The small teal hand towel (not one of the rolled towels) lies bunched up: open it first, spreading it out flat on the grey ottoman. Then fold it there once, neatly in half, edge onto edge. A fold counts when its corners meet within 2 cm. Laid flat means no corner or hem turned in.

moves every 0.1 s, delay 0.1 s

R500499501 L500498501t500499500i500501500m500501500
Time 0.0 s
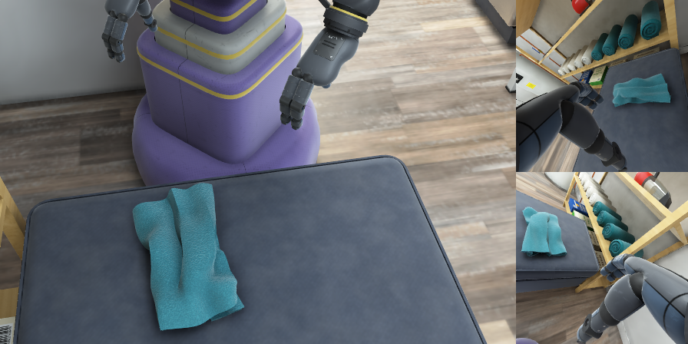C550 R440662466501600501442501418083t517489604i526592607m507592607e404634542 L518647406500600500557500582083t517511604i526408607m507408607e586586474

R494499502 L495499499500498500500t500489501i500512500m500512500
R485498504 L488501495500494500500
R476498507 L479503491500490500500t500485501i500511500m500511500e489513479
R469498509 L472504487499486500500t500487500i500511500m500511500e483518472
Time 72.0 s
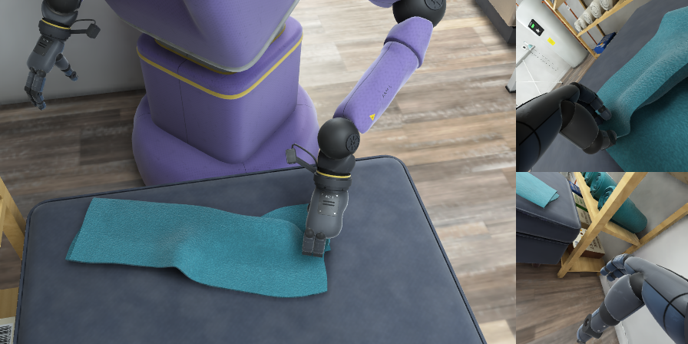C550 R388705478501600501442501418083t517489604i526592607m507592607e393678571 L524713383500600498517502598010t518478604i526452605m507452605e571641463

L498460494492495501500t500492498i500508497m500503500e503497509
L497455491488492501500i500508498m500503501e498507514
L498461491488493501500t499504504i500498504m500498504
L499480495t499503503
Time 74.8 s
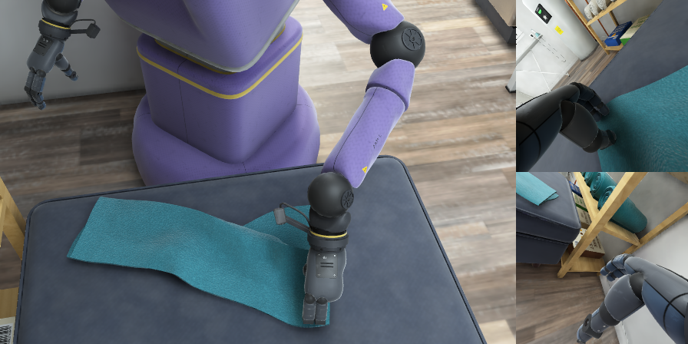C550 R387705478501600500442501418083t517489604i526592607m507592607e393679570 L521716354500600499504501600026t517481605i526439606m507439606e558647440

hold
L501499501t501505500i500485500m500485500
L501491501t501519501i500473499m500473499
L501479502t501524501i500471498m500471498
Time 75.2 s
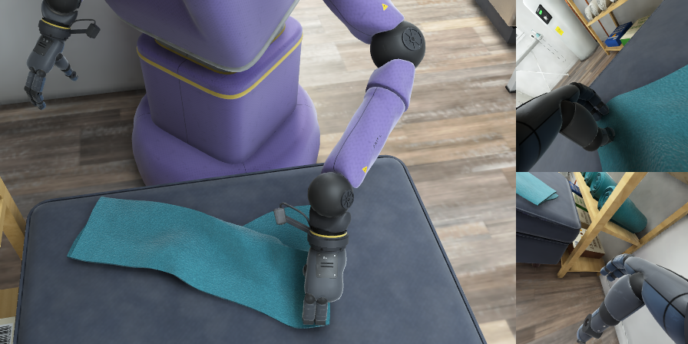C550 R387705478501600500442501418083t517489604i526592607m507592607e393679570 L521716354500600498504502600026t517477605i526436607m507436607e558647441

L501466504t500520500i500485499m500486499
L502464513t499510499i500501500m500501500
L504473527500499500500t499503500i500507501m500508501
L506484538500498500500i500507501
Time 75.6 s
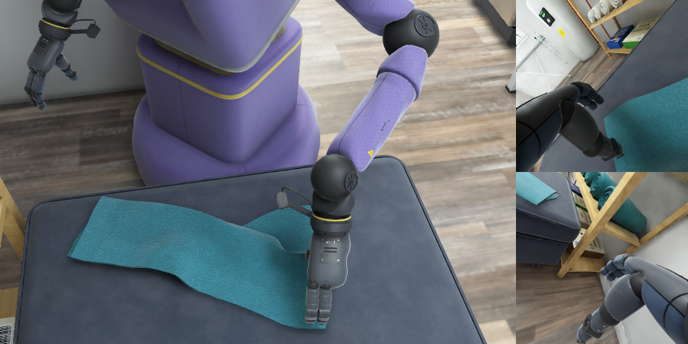C550 R388705478501600500442501418083t517489604i526592607m507592607e393679571 L522704356500600498504502600073t518500606i526412606m507412606e564640442

L507492544500498500500
L507495542500498500500
L506497532
L504498520500499500500
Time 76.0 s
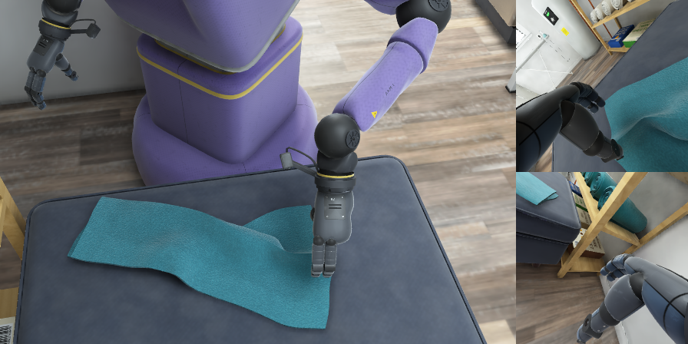C550 R388705478501600501442501418083t517489604i526592607m507592607e393679571 L525700373500600498501502600067t517501606i526419607m507419607e570639457

hold
hold
hold
L499506500t500497500i500505500m500505500
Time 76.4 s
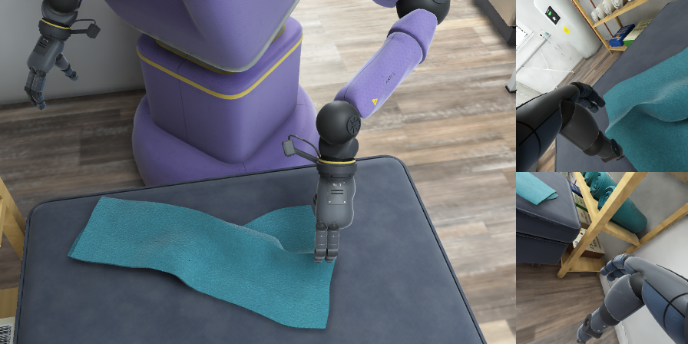C550 R388705478501600501442501418083t517489604i526592607m507592607e393679570 L526700378500600498500502600067t517501606i526419607m507419607e571640462

L498514499
L496521498500499500500t500497500
L496524497i500501500m500500499
L497523498500499500500t500496500i500504500m500502500
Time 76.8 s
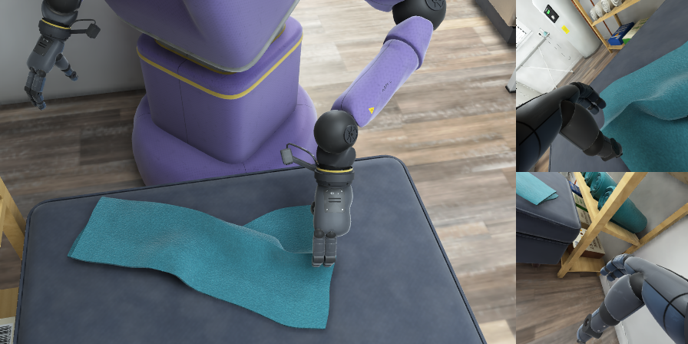C550 R388705478501600500442501418083t517489604i526592607m507592607e393679570 L525706378500600498500502600059t517498606i526423607m507423607e569643461

L498521499t500498500i500501500m500501500e492511496
L499516500t500495500i500505500m500503500
L500510500t500500499i500499500m500499500
L500504501
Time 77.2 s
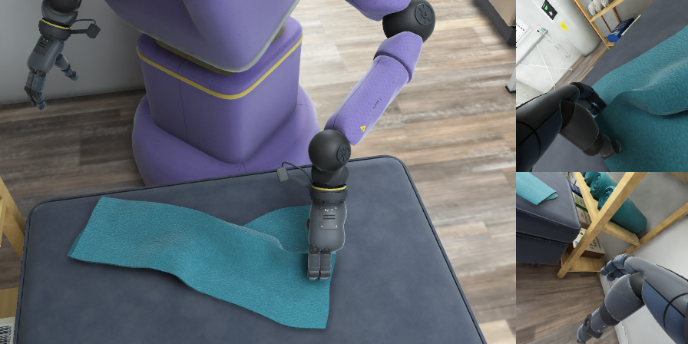C550 R388705478501600500442501418083t517489604i526592607m507592607e393679571 L524716377500600498499502600055t517496606i526425606m507425606e566648460

Lt500499500
L500504502
Lt500498500i500497500m500497500
Lt500493500i500504500m500504500
Li500505500m500505500
L501503502t500496500
Lt501497500i500505500m500505500
Li500505500m500505500
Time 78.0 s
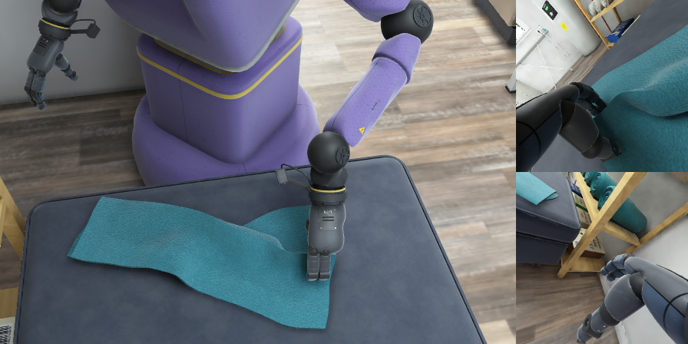C550 R387705478501600500442501418083t517489604i526592607m507592607e393679570 L524716376500600498499502600054t516497605i526428606m507428606e565648459

Li500505500m500505500
Lt501493501i500503500m500501500
Lt501485500i500507499m500504500
Lt501478499i500512498m500506499
Lt502477498i500513497m500507499
Lt502479497i500513497m500507499
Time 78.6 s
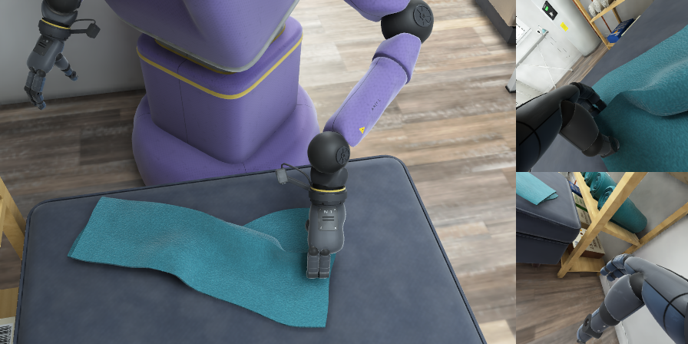C550 R387705478501600500442501418083t517489604i526592607m507592607e393679570 L524716376500600498499502600041t516489605i526433606m507433606e566648459

Lt502481497i500512498m500506500
Lt502484497i500511498m500505500
Lt501487497i500511498m500505500
Lt501490498i500510498m500505500
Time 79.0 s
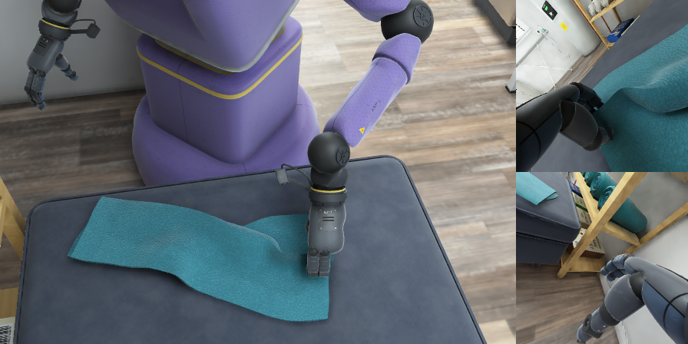C550 R387705478501600501442501418083t517489604i526592607m507592607e393679570 L524716376500600498499502600016t517473604i526442605m507442605e566648459

Lt501491498i500510498m500505500
Lt501491498i500509498m500504500
Lt501490497i500509497m500504500
Lt501490497i500510497m500504500
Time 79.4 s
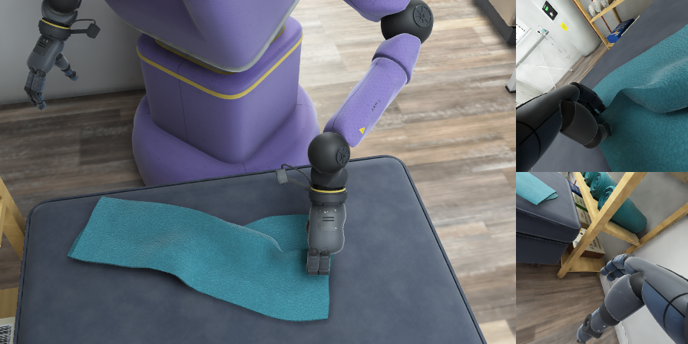C550 R387705478501600500442501418083t517489604i526592607m507592607e393679570 L524716376500600498499502600006t517469603i526447605m507447605e565648459

Lt501490497i500510497m500504500
hold
Lt501489496i500511496m500505499
Lt501488496m500505499
hold
Li500511496m500505499
hold
L501502503m500506498
L501501503t501487495i500512495
hold
L501500503
hold
L501500503
L501499503m500506498
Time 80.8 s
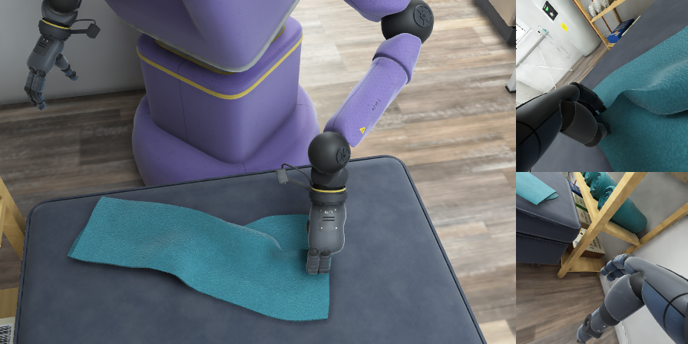C550 R388705478501600501442501418083t517489604i526592607m507592607e393679570 L524716376500600498499502600003t517468604i526450606m507450606e566648459

hold
L500499502
L500498502
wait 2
L500497501
L500492501
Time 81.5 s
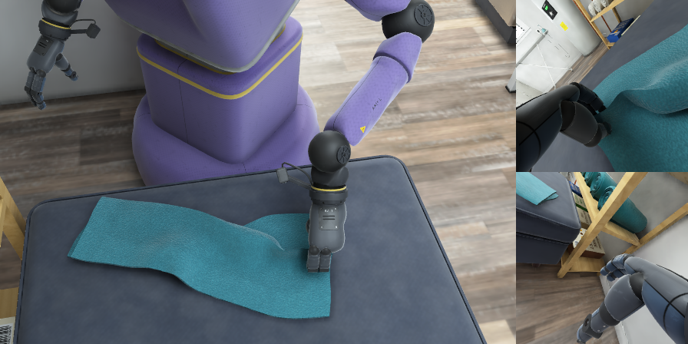C550 R388705478501600501442501418083t517489604i526592607m507592607e393679571 L524716377500600498499502600003t517468604i526450606m507450606e566648460

L500486500t501486495
L500477500498500500500
L500470500496500500500m500506498
L501461498493500500500i500512495
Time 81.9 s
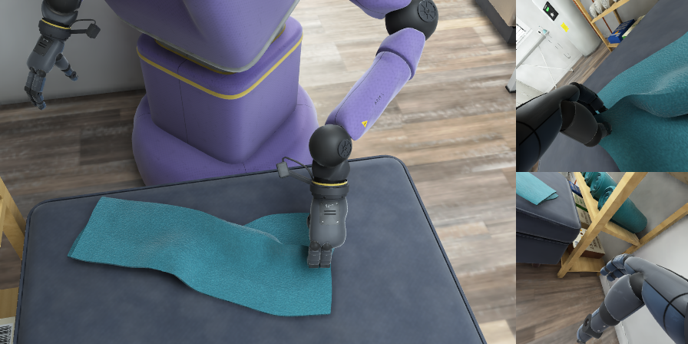C550 R388705478501600501442501418083t517489604i526592607m507592607e393679571 L524710377500600497499503600003t517468604i526450606m507450606e567645460

L501455497489500500500
L501452497485500500500e504497517
L501453496483500500500t501486495m500507497e502500518
L501463496485500500500e499504515
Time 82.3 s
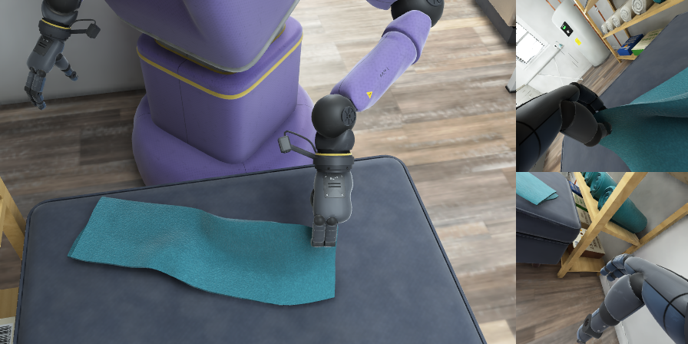C550 R388705478501600501442501418083t517489604i526592607m507592607e393679571 L524693375500598482499518598002t517468604i526450607m507450607e570643466

L501475498489500500500t501486495i500513494e497506511
L500486499494500500500e498504505
L500494500t501486495e499502500
L500498500499500500500e499501498
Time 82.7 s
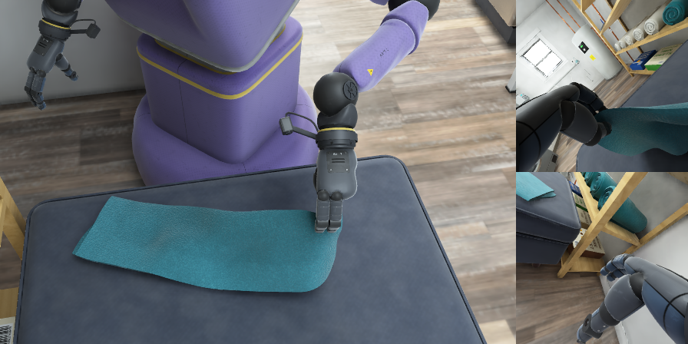C550 R388705478501600501442501418083t517489604i526592607m507592607e393679571 L525681373500594466499534594002t517467604i526450607m507450607e570644471

hold
hold
hold
hold
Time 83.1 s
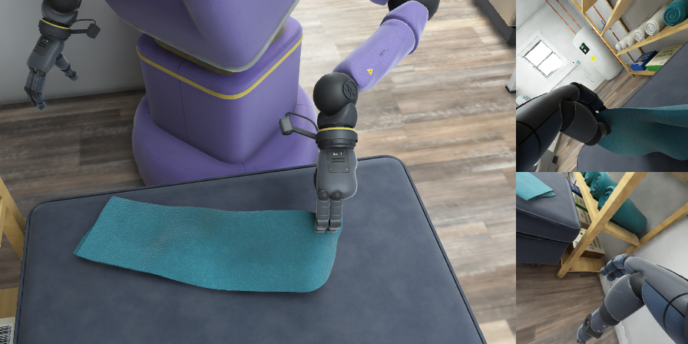C550 R388705478501600500442501418083t517489604i526592607m507592607e393679571 L525681373500594466499534594002t517467604i526450607m507450607e570644471

hold
hold
hold
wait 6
L500504505500496500500
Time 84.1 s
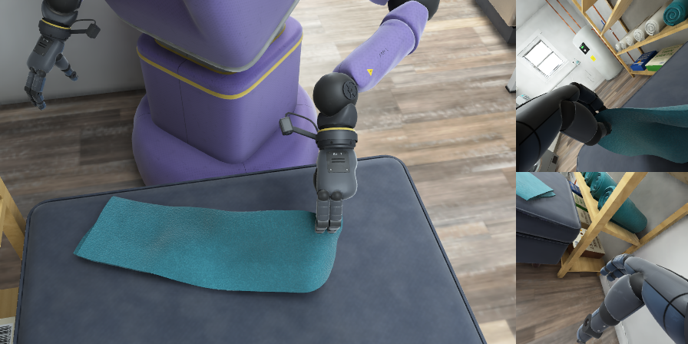C550 R388705478501600501442501418083t517489604i526592607m507592607e393679571 L525681373500594466499534594002t517467604i526450607m507450607e570644471

L501511510500492500500
L501516518500490500500
L501516526499490500500
L502513535499493500500t502486495e489510534
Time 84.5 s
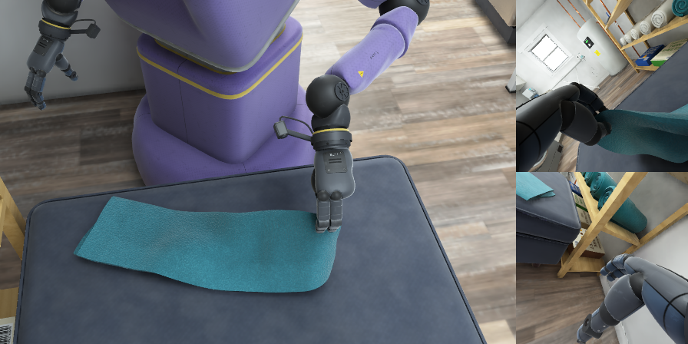C550 R388705478501600501442501418083t517489604i526592607m507592607e393679571 L525686377503594466490534593002t517467604i526450607m507450607e566650476

L503509540e494499539
L504509541e493495541
L504511540e490494540
L503515538
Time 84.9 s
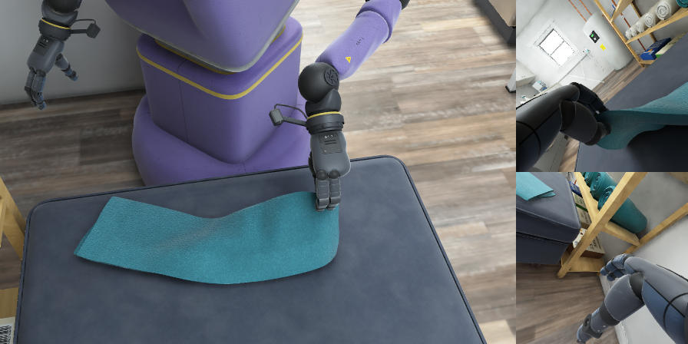C550 R388705478501600500442501418083t517489604i526592607m507592607e393679571 L526691393506594466484535592002t517467604i526450607m507450607e562651493

L503519537m500508497
L503522535
L504524533e486493529
L504526531t502485494i500514493e490492521
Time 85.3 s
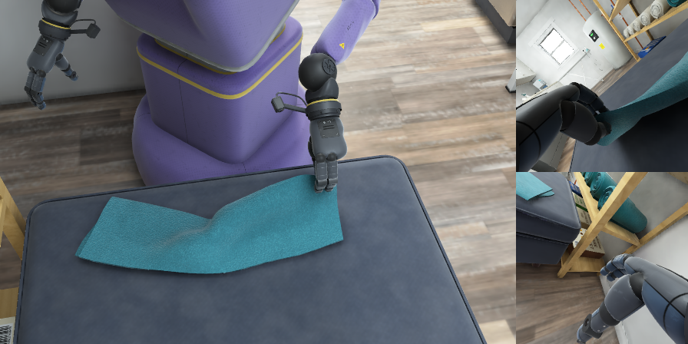C550 R388705478501600501442501418083t517489604i526592607m507592607e393679571 L528700408506594466484535592002t517467604i526450607m507450607e555649511

L505526529e493492516
L509522524e497492511
L515516518e503490506
L521508512e510486502
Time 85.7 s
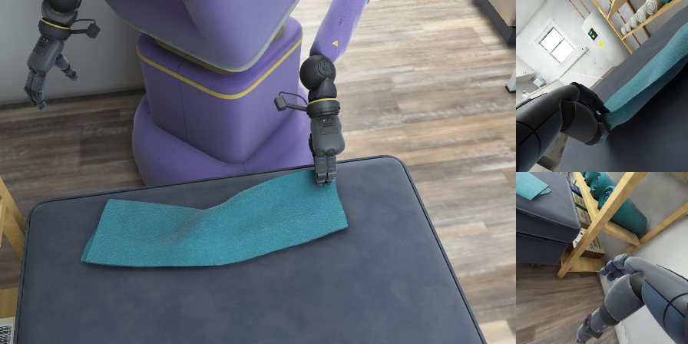C550 R387705478501600501442501418083t517489604i526592607m507592607e393679570 L530711420506594466484535592002t517468604i526450607m507450607e552645519

L525502509e511485500
L521499505e509489498
L515499503e504494500
L507499502
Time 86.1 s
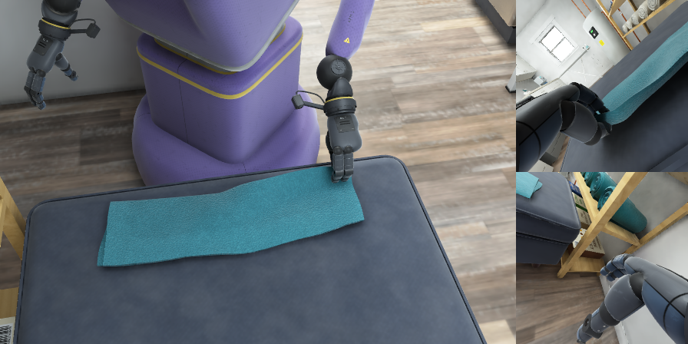C550 R388705478501600500442501418083t517489604i526592607m507592607e393678571 L539713424505594466484535592002t517468604i526450607m507450607e555640520

hold
L501499501
hold
hold
hold
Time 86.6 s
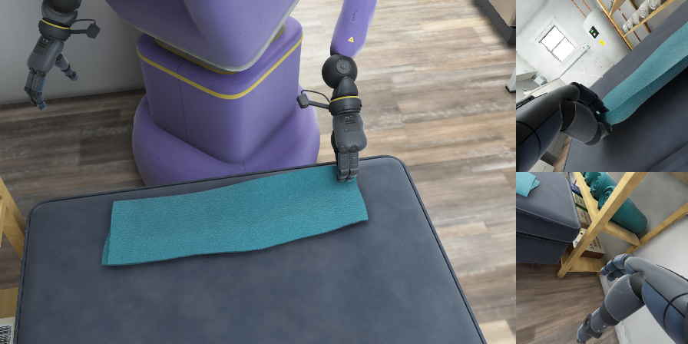C550 R387705478501600501442501418083t517489604i526592607m507592607e393678571 L541713425505594466484535592002t517468605i526450607m507450607e555639521

hold
Lt501492497i500507496m500502498
Lt500508501i500492500m500490500
Lt500520501i500481500m500481500
Lt500523501i500480500m500480500
Lt500517500
Lt500508500
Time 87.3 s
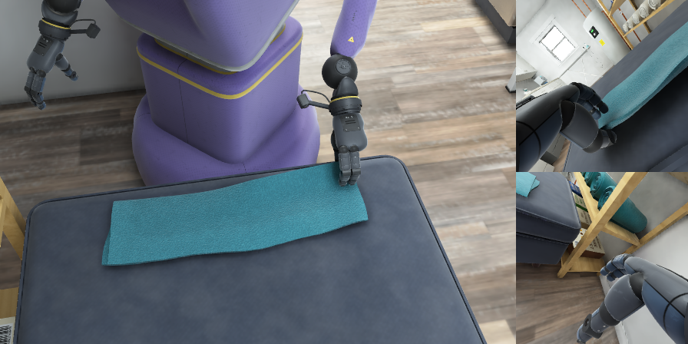C550 R388705478501600500442501418083t517489604i526592607m507592607e393678571 L541713425506594466484535592038t517486606i526432607m507432607e555639521

Lt500502500i500499500m500499500
hold
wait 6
L500495501
L500490501
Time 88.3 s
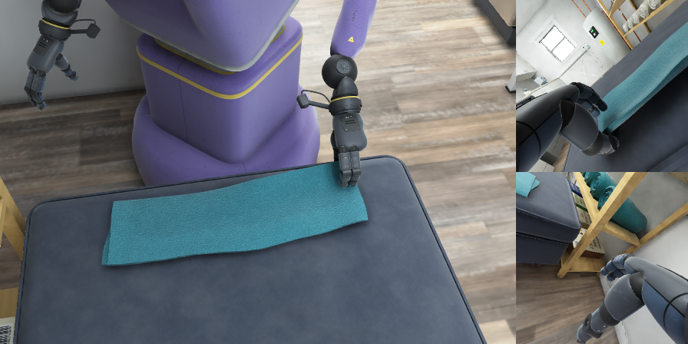C550 R388705478501600500442501418083t517489604i526592607m507592607e393678571 L541713425505594466484535592045t517490606i526430607m507430607e555639521

L502482501501500500500
L506476500503500500500
L515475496508500501500
L523476492513500502500
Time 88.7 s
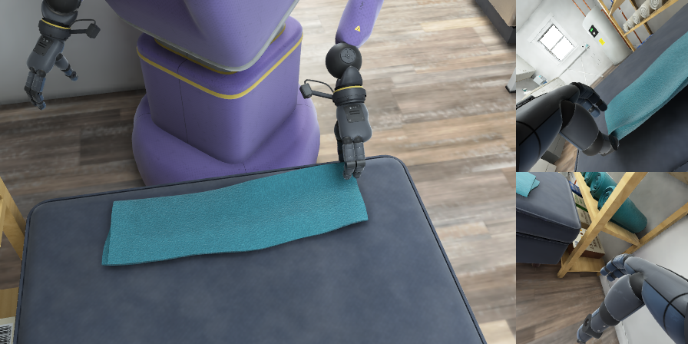C550 R387705478501600500442501418083t517489604i526592607m507592607e393678571 L543705425505595469484531594045t517490606i526430607m507430607e560632519

L522481492513500502500
L515487494510500502500e519469472
L509493497
hold
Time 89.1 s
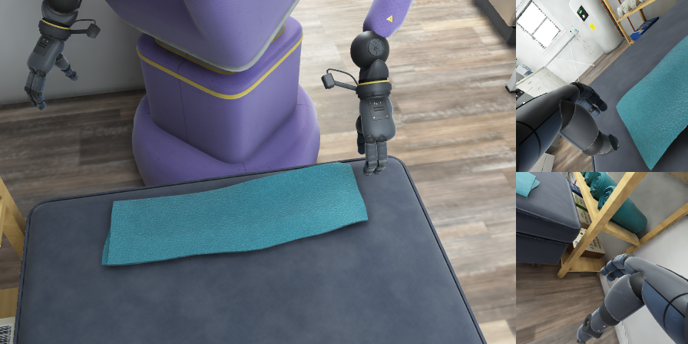C550 R388705478501600501442501418083t517489604i526592607m507592607e393678571 L551699422502599486484515598045t517490606i526430607m507430607e575614504

L501498501500499500500
hold
L500499500500500500500
hold
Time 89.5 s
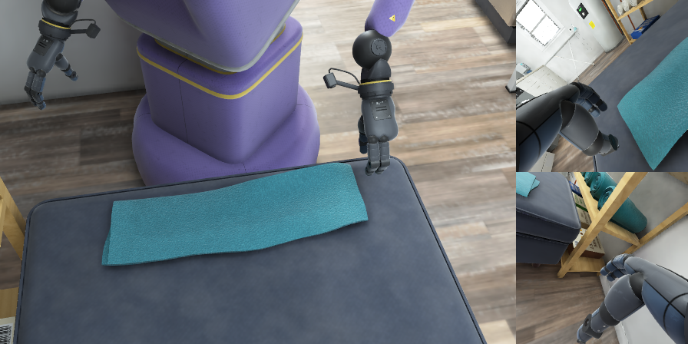C550 R388705478501600500442501418083t517489604i526592607m507592607e393679571 L551699422502599486483514597045t517490606i526430607m507430607e575613504

hold
hold
hold
L500498501
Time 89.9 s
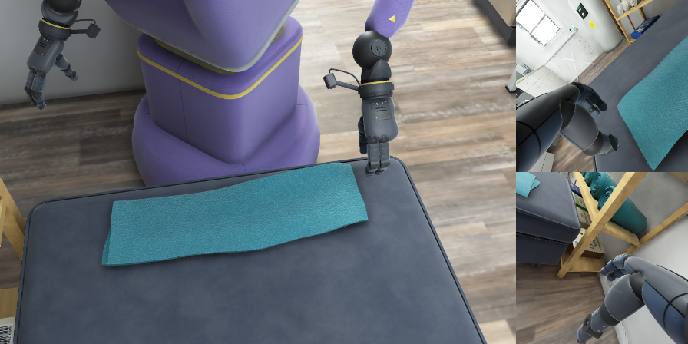C550 R388705478501600501442501418083t517489604i526592607m507592607e393679570 L551699421502599486483514598045t517490606i526430607m507430607e575613504

hold
hold
hold
hold
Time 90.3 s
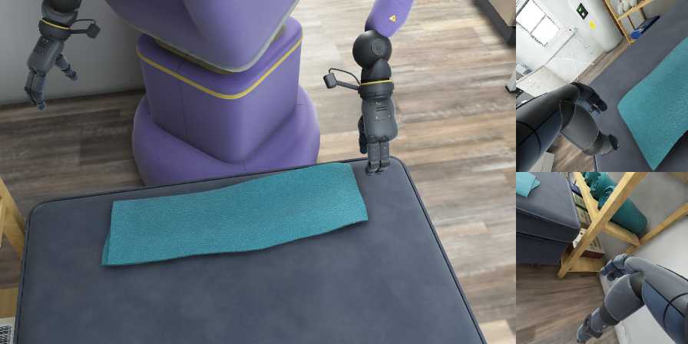C550 R388705478501600500442501418083t517489604i526592607m507592607e393679570 L551699422502599486483514598045t517490606i526430607m507430607e575613504

done
